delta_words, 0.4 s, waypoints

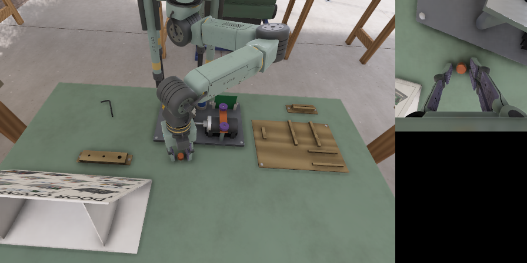R -33 549 322, 0 100 0, 95 0 31, 38. Base. Camera 1411, 3 80 60, 100 -4 0

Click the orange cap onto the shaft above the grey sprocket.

R down 1 close 28 B500500500
